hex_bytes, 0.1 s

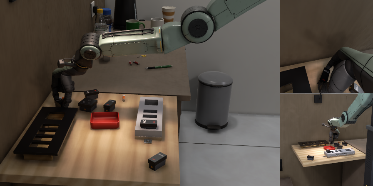R -273 592 1262, -14 98 -11, -62 0 78, 28, tips 20 23 148, 19 88 149, 8 52 82, -13 48 74. Base. Camera 625, 1 40 91, 100 -2 0

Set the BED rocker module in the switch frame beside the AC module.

8088007D6800800800E31800800800800800800800800800800800800800800800
